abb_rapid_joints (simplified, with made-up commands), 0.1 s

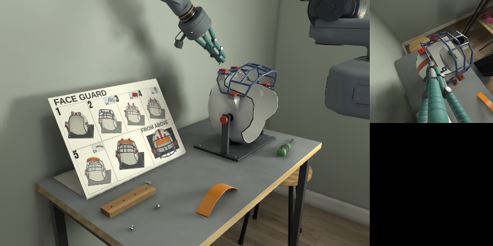R joints 14 -16 60 53 -74 106 53, 641 -209 342, -23 -65 -72, -91 -11 39, 11. Torso joints 843. Camera -15 760 472, 62 -72 -31, -76 -65 0
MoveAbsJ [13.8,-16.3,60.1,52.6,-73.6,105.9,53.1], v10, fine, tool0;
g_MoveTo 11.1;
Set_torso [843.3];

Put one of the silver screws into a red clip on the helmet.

MoveAbsJ [10.8,-12.6,65.8,47.1,-80.2,110.7,54.7], v300, fine, tool0;
g_MoveTo 8.1;
